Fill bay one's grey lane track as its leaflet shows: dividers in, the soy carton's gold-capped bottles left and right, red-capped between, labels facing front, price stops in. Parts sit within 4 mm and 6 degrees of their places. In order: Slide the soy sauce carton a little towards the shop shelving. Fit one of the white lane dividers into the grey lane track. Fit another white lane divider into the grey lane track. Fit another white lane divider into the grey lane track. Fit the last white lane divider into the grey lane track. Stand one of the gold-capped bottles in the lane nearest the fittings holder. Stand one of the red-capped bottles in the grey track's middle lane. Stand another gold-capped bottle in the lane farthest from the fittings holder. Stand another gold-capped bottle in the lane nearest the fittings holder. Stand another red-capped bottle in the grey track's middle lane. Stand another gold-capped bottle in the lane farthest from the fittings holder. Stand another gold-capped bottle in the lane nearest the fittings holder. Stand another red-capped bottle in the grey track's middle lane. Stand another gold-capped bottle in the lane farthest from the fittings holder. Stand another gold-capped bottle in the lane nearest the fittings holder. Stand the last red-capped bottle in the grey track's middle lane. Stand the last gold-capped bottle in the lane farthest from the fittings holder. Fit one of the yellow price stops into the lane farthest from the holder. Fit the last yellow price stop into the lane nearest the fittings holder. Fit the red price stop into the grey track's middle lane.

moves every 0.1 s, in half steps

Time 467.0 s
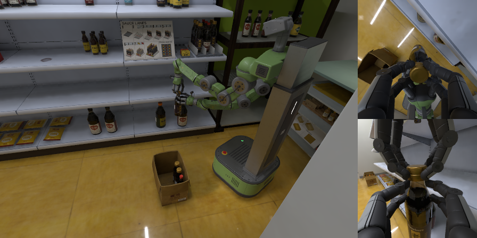C536 R503710619411501545545500589025t518481644i518521645m482534646r482469646e635696586 L502699619502600500557499582015t519519644i518488644m482487644r482520645e556648566

Li500499500m500499500r500501500
Lt500502500i500499500m500499500r500501500
Lt500502500i500499500m500499499r500501499
L503496497t500504500i500496500m500498499r500502499
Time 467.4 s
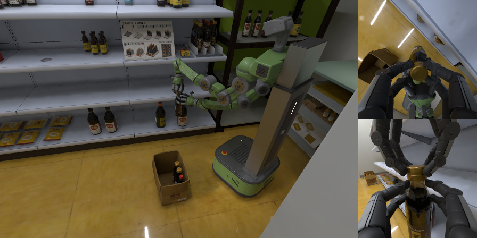C536 R503711619410502545545500590025t518481644i518521645m482534646r482470646e635696586 L501698619501600500557499582019t519521645i518486644m482483645r482524646e556648566

hold
Lt499500500i500498500m500499499r500501499
Lt500498500r500500499
R502486499 L503498497
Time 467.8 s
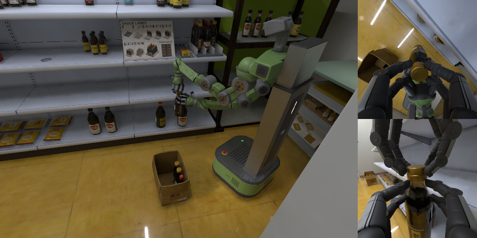C536 R503711619410501544544500590025t518481644i518521645m482534646r482470646e635696586 L501698619501600500557499582024t519523645i518482644m482482644r482526645e556648566

L503490497
L504480499
R503490500501500502500 L504462499r500499500
R504492499 L504448499e494472505
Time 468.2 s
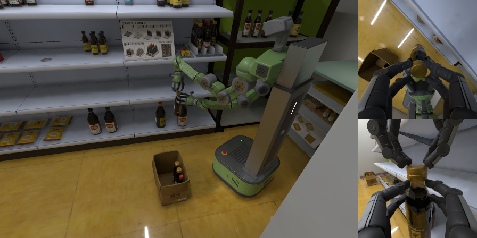C536 R503710619410501544544500590025t518481644i518521645m482534646r482470646e635696586 L501692618501600500557499582023t519522645i518483644m482482644r482526645e556645566

R512492495t501526487m500449475r500551472 L503452497t500502501i500495501m500496501r500499501e494480505
R522492489 L502466499t499503501i500493501m500493502r500501501
R540488480 L503492497500498500500t499504501i500492502m500493502
R561484470 L504516492500494500500t499503501m500495502
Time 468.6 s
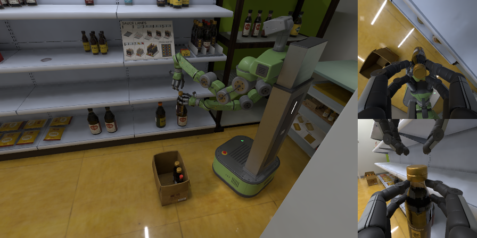C536 R509709615410501544544500590025t519481644i518521645m482534646r482469646e640698585 L501688618501600500556499583033t519525646i518476646m482475646r482526646e555642566

R581472472 L504540483500488500500t500503501i500496501m500497501r500501501
R591458482501504502500 L505562478500484500500
R585440505501506502500 L505584472500480503500
R573424528501508502500 L506598469500476503500m500499500
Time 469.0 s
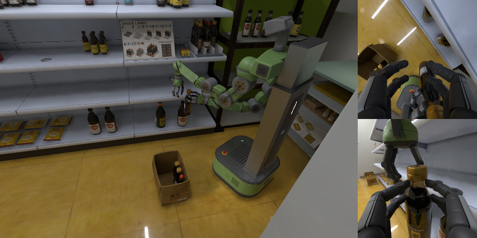C536 R527700614412501547547500588025t519481644i518521645m482534646r482469646e658703583 L502703613501600500545500589038t519527647i518473646m482473647r482527647e557651563

R567414543501510502500 L505604465501474502500
R565414547501510502500e524498501 L503604463501472502500e515572472
R565414547501510502500 L506604456501474502500
R565414547501510502500 L507600452500476503500
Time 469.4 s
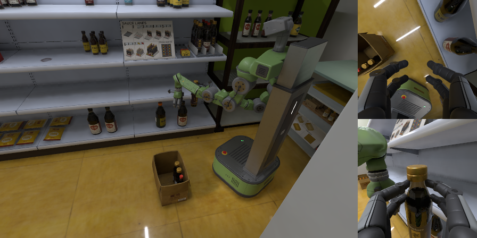C536 R541684624415501553553500585025t519481644i518521645m482534646r482469646e667703584 L502726605501600500527499596038t519527647i518473646m482473647r482527647e561666556

R564414546501510502500 L505592444500476503500
R564414546501510502500 L506586435501476502500
R563412544501512502500 L507580424500478500500
R560410541500512500500 L508572416500480500500
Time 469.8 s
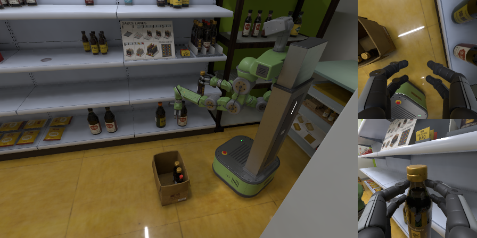C536 R554667633419502558558500581025t519481644i518521645m482534646r482469646e672701584 L503745590500600500510500600038t519527647i518473646m482473647r482527647e566676547

R557406541500512500500 L507562408500482503500
R556404539501514502500 L508554403500484503500
R555404535501514502500 L507546398498486501500e532536450
R552402535500514500500 L507542396500488500500e531536453
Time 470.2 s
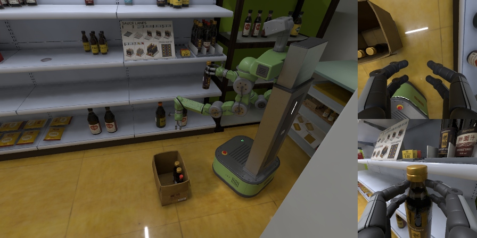C536 R565648642424502565565500576025t519481644i518521645m482534646r482469646e670697585 L504756569500600500498500600038t519527647i518473646m482473647r482527647e573684536

R550400532500514500500t500525488i500457475r500551471e459476516 L509540394500490500500
R547398529501514502500e450472518 L509538394498488501500
R543398527500514500500 L507536396498488501500
R542394525500516500500 L507536396498488501500
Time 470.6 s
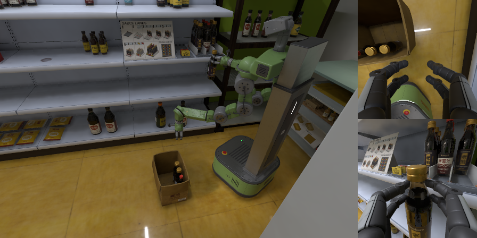C536 R575626648431502572572500569025t519481644i518521645m482534646r482469646e661690589 L506765547500600501490499599038t519527647i518473646m482473647r482527647e579689528

R540396524500516500500 L509538394498488501500
R539394522500516500500 L509538394498488501500
R539392519500516500500 L507536396498488501500
R539394519500514500500 L507538396498488501500
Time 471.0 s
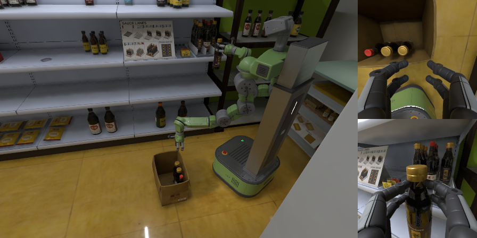C536 R583605653440503580580500560025t519481644i518521645m482534646r482469646e648676594 L507773524500600501481499598038t519527647i518473646m482473647r482527647e582693522

R541394521500514500500 L506536394498490501500
R540396524500514500500 L507536396498490501500
R538412531501512502500e461434532 L508532406498490501500
R536436538501508502500e471452540 L506528420497490500500
